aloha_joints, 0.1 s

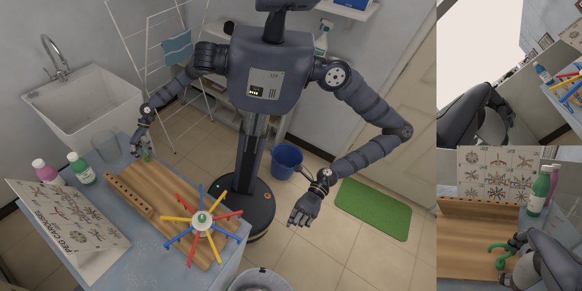R joints -50 21 42 96 89 -35 -15, 211 -528 52, 34 39 -86, 75 -66 0, 38, tips 14 20 124, 24 74 126, 6 73 126, -10 40 66, -22 39 60. L joints 21 62 -63 117 -51 -24 105, 494 170 193, 56 -31 -77, -67 38 -64, 0, tips 21 -44 80, 17 -47 124, 6 -44 75, -10 -40 66, -22 -39 60. Torso joints 920. Base. Camera 876 -25 1003, -64 -12 -76, -21 98 2
[0.375, 1.089, -1.102, 2.041, -0.891, -0.426, 1.835, 0.00, 0.021, -0.044, 0.080, 0.017, -0.047, 0.124, 0.006, -0.044, 0.075, -0.010, -0.040, 0.066, -0.022, -0.039, 0.060, -0.879, 0.359, 0.734, 1.677, 1.561, -0.604, -0.263, 0.40, 0.014, 0.020, 0.124, 0.024, 0.074, 0.126, 0.006, 0.073, 0.126, -0.010, 0.040, 0.066, -0.022, 0.039, 0.060, 0.920, 0.000, 0.000, 0.000]

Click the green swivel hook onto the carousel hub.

[0.374, 1.090, -1.102, 2.040, -0.893, -0.426, 1.836, 0.00, 0.021, -0.044, 0.080, 0.017, -0.048, 0.125, 0.006, -0.044, 0.075, -0.010, -0.040, 0.067, -0.022, -0.038, 0.060, -0.844, 0.350, 0.697, 1.651, 1.537, -0.580, -0.273, 0.40, 0.015, 0.020, 0.124, 0.023, 0.074, 0.126, 0.006, 0.073, 0.126, -0.010, 0.040, 0.066, -0.021, 0.038, 0.059, 0.920, 0.000, 0.000, 0.000]
